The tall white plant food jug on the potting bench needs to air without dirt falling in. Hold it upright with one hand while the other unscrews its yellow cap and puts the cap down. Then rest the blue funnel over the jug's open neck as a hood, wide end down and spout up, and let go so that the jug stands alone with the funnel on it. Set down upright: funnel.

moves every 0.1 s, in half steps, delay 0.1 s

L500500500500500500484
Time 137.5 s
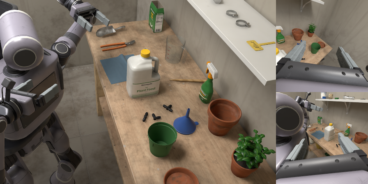C543 R431668427541516590591482462094e396727355 L469663514574524437440482422094e442701597

L507502499500506500500
L517508497502516501500
L532514492505530502500
Re500502500 L543518491507544503500e611570437
L552524490508554506500e600580428
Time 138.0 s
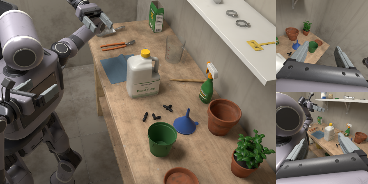C543 R431668427541516590591482462094e396727355 L474665513562527426427483433078e455707592

L556530492511562505500e571568433
L557532495514566502500e548544447
L561536501522564501500e521510477
L564542509529558493500e510478493
L564548519538546484500e512462492
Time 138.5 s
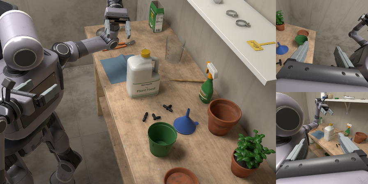C543 R431668427541516590591482462094e396727355 L491675512510542410402486483078e473722577

L560552529545534478500e512454492
L553550534547522473500e505456498
Re498500499 L544546535546512470500e491458509
Re501500498 L538544539546508470500e478454525
L533540543545506472500e470456528
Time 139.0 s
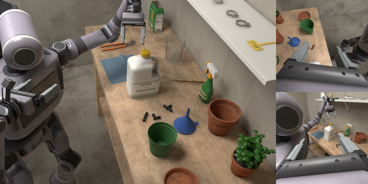C543 R431669427541516590591482462094e396727355 L505689520502575434401510508078e474710576

L532538542542504475500e472464525
L530538542540504478500e473468521
L528536545540504483500e475472517
L525534546540506485500e482478512
L528536550541506487500e485482509
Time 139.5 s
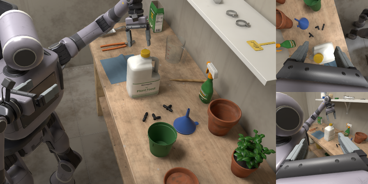C543 R431668427541516590591482462094e396727355 L513699533518593468405525520078e467700583

L530540555543506491500e486480507
L530538557543508493500e489484506
L525532548536508494500e495490502
L518522534525504498500e497496501
L510512517
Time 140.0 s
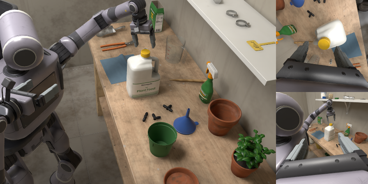C543 R431669427541516590591482462094e396727355 L521708547524597501409522536078e463696585

L503504503504500500500
hold
L500500500500500500500
hold
L500502500498500505500
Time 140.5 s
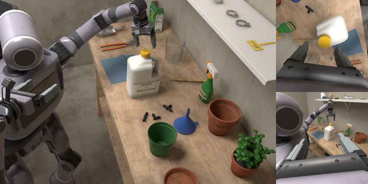C543 R431668427541516590591482462094e396727355 L521709548524597505409520537078e463696585

L500506500496500514500
L500508500496500524500
L499510502494500528500
L499518502494500524500
L499530502497500516500e502494496
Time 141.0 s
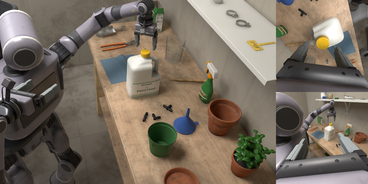C543 R431668427541516590591482462094e396727355 L521711548506600501407505536078e464692582

L499540502499500508500
L500542500
L500536500
L500526500500500500460
L500512500500500500460
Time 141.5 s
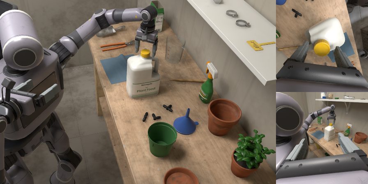C543 R431668427541516590591482462094e396727355 L521721549500600500407500536078e464694583

L500502500500500500460
hold
hold
L500500500500500500460
L500498500500500500490
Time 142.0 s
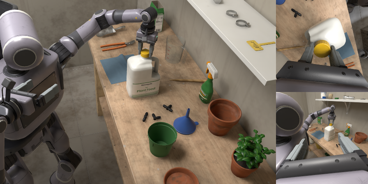C543 R431668427541516590591482462094e396727355 L521722549500600500407500536046e464695584

L498494499500502500490
R502502501500500500460 L497488497500508500490
R509512509502500501460 L492478488500520500500
R521528516502500501460 L488468477500532500500
R539548526504502502500 L481466468498544499500
R555566538505504504500 L477468463498554499500
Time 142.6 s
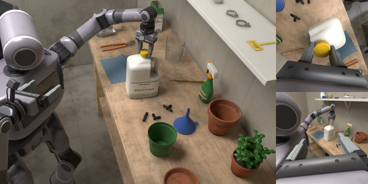C543 R434671429541515590591482462094e396729356 L520719546500600500413500549046e465693583

R565574546505504504473 L475476458500560500500
R564576548505502504500 L474486456500558500500e504486491
R567580547507502505500 L474492456500558500500e501488494
R567580547507504505500 L473492457498558499500e503488493
R567580547505504504500 L473492457500558500500e504488491
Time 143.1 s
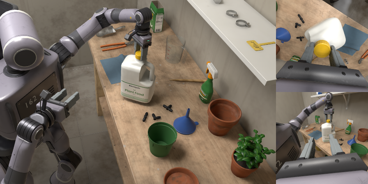C543 R451692442542513590591488459044e399744364 L514716535500600500451500587046e466691581

R567578547505504502500 L474492456500558500500e504488491
R567580545505504504500 L474492456500558500500e507488488
R567580545505504504500 L474492456500558500500e508488486
R569582548507504505500 L473496457499560502500e508488486
R568580550507504505500 L475498458499558502500e508488486
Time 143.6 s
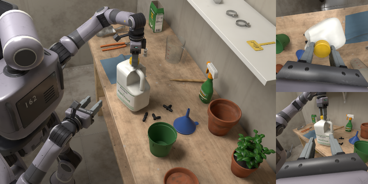C543 R470714456544510589590493456044e401757376 L507716523500600500506500600046e468688578

R568580550505504504500 L478506462500556500500e507492488
R563574550505504504500 L481512468500552500500e506498492
R556566556505504504500 L486514478500540500500e504500495
R549558557 L489514486500526500500e503502499
R535540548502502501500 L494508493500512500500e502502501
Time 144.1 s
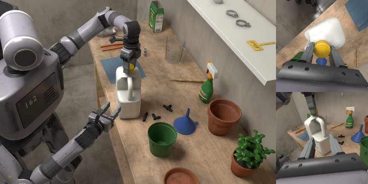C543 R487735471546508588589499454044e405764392 L501720513500600500554500584046e470687575

R521524531 L499502497e502504501
R510510513 Le499500502
hold
hold
hold
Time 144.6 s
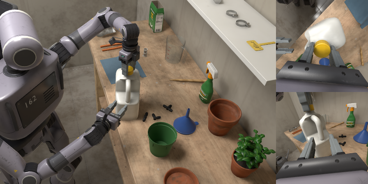C543 R492741478547507588588500453044e407765399 L501722512500600500558500581046e470687575

R500500500
hold
R500498500e507484475
Re514466449
Re516458444
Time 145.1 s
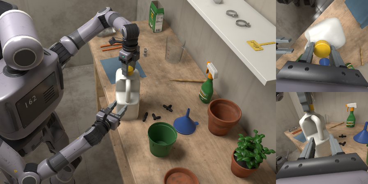C543 R492741478547507588588500453044e408764397 L501722512500600500558500581046e470687574

R500498500e517456451
Re517454457
R502498501e515454465
R502498514e515466485
R506498531e517482510
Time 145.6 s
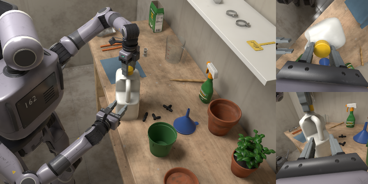C543 R492741478547507588588500453044e412751384 L501722512500600500558500581046e470687574

R513500550e523490532
R522502558
R527504562
R531504559
R526504549502502501500
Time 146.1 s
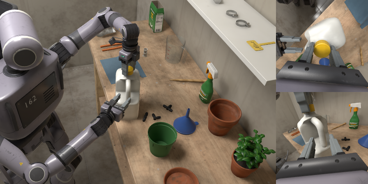C543 R497741491547507588588500453044e419748394 L501722512500600500558500582046e470687574

R520504535
R512502518
hold
hold
R500500500500500500460
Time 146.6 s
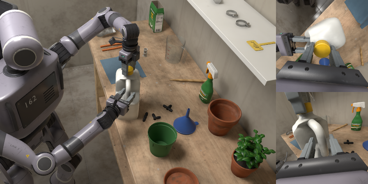C543 R501742500547507588588500453044e422748403 L501722512500600500558500582046e470687574

R500500500500500500460
R500500500500500500460
R500500500500500500460
R500500500500500500490
R500500500500500500490
R500500500500500500490 L500498500500498500500
L500498500500476500500
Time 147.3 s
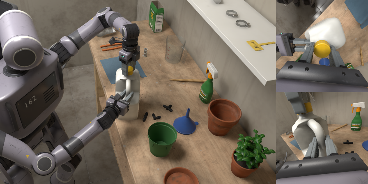C543 R501742500547507588588500453024e422748403 L501722512500600500558500581046e470687574

L500498500500448500500
L499498502500420500500
L500498500500400500500e495494502
L500498500500394500500
L500498500500394500500e493490501
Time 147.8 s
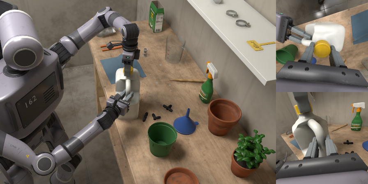C543 R501742500547506588588500453024e422748403 L501722512500600500507500600046e470686575

L500498500500394500500
L500498500503394499500
L501498498503394499500e496490500
L501500498502392501500
L500500500502392501500e494486499
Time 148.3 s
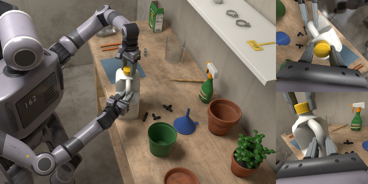C543 R501742500547506588588500453024e422748403 L501721512500600500420500559046e468684575

L500500500503394499500
L500500500503394499500
L501500498502396501500
L501500498502394501500
L501500498502394501500
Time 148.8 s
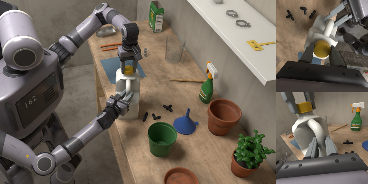C543 R501742500548506588588500452024e422748403 L501721512500600500407500463046e467682575

L500500500502394501500e507510499
L500500500502394501500
L500500500502394501500
L500500500502394501500
L500500500502394501500
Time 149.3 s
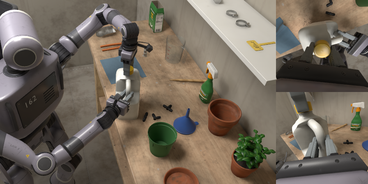C543 R501742500548507588588500452024e422748403 L500721512500600500482500402046e468683575

L502500501502394501500
L502500501501396503500
L502500501501392503500e505506498
L500500500502394501500
L500500500502392501500
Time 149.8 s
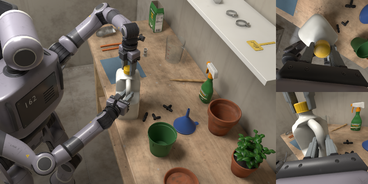C543 R501742500548507588588500452024e422748403 L501721512500600500573500431046e468682575

L500500500502394501500
L502500501502398501500
L502496501500430500500
L500490500500472500500
L499490502e496492500
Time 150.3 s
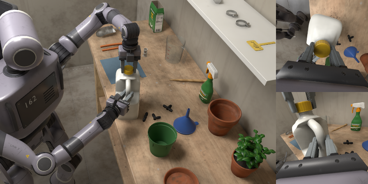C543 R501742500548506588588500452024e422748403 L501721512499600500599501514046e467681574

Le496494500
hold
hold
L502496501
L502490501
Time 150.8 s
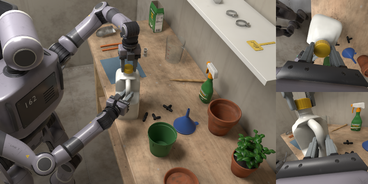C543 R501742500547506588588499453024e422748403 L501719512499600500599501517046e467680574

L505482502500504500500
L513476506500510500500
L537478514501524498500
L564486524500540500500
L587502532498554499500
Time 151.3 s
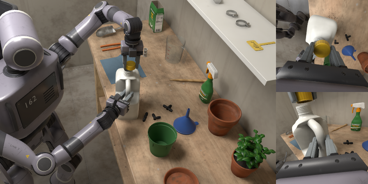C543 R501742500547506588588499452024e422748403 L505715514500600500600500508046e467679573

L599518537498564499500e521510481
L601538538499568497500e525514478
L594556535499568497500e528520477
L582576532499570497500e525528483
L573590528499570497500e527534484
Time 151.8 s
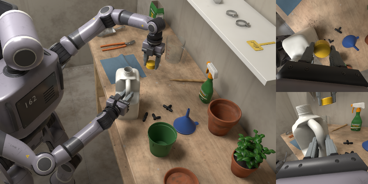C543 R501742500547506588588499453024e422748403 L530722524499600500587501451046e474682567

L568598524499570497500e529538480
L566600523497572497500e531550479
L558602521497570497500e532554477
L550610520499570497500e529552474
L536612512499568497500e524548476
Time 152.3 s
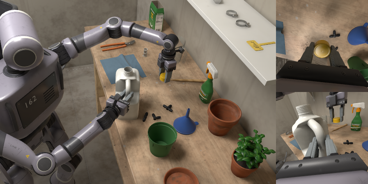C543 R501742500547506588588499453024e422748403 L548748531499600500538500407046e482694560

L524612506499564497500e520550480
L514606504498554499500e514548482
L508592501498538499500e509538484
L504568500499520497500
L501546498499508497500
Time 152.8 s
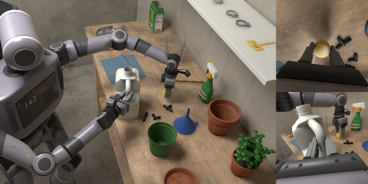C543 R501742500547506588588499453024e422748403 L554777534499600500485500401046e487707554

L500526500
L500512500500500500500
hold
hold
hold
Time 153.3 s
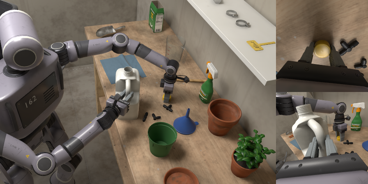C543 R501742500547506588588499453024e422748403 L554784534500600500482500402046e487710553

L500502500
R500500500499500502520 L500512500500500500518
hold
hold
hold
hold
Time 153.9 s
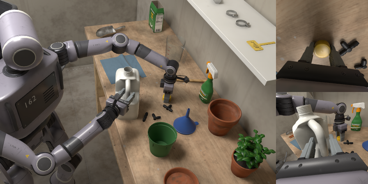C543 R501741500547507588588500453044e422748403 L554784534500600500482500402046e488710553

L500508504
L500504504499500502508
R497500492 L500490504
R489500480 L498468504
R479496462 L495430498497504497500
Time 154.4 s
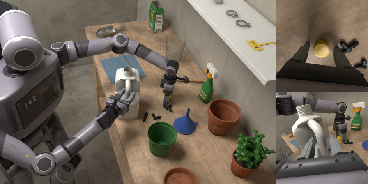C543 R501742499547507588588500453044e422748402 L554784534499600500482500402072e488710553

R471492446 L493402497496508494500
R462486433 L493388497496514494500
R458482427 L489386495494518493500
R457478424 L477388492492518492500
R458474427 L464390488492520492500
